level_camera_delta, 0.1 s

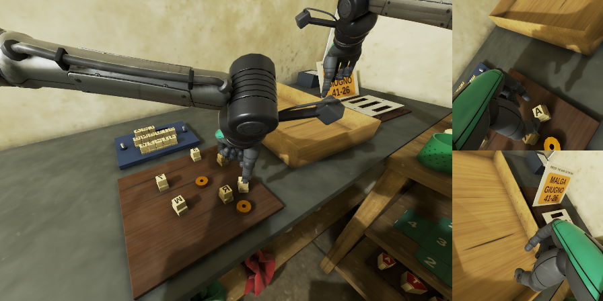R 286 164 517, 2 100 -1, 44 0 90, 20, tips 16 22 124, 15 71 126, 7 43 74, -10 41 66, -22 39 60. L 34 257 282, 0 100 0, 6 0 -100, 19, tips 15 -23 124, 15 -71 126, 6 -43 74, -10 -41 66, -21 -39 59. Base. Head 3 14. Camera 326, -1 59 81, 100 2 0

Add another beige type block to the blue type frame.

R500500500500500500501t500499500i500500500m500500500r500500500l500500500 L501513497499502501499t500500500i500500500m500500500r500500500l501500499 B500500500
